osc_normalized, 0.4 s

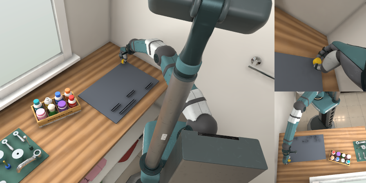R 730 361 42, 0 0 -100, 89 46 0, 20, tips 15 29 123, 23 64 125, 6 64 125. Base. Camera -402 282 1013, 67 -3 -75, 8 -99 11

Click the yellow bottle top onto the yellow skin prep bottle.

[-0.119, 0.093, 0.526, 0.007, -0.001, 0.045, 0.89, 0.000, 0.000, 0.000, 0.000, 0.000, 0.000, 0.000, -0.006, 0.000, 0.000, 0.000, 0.000]
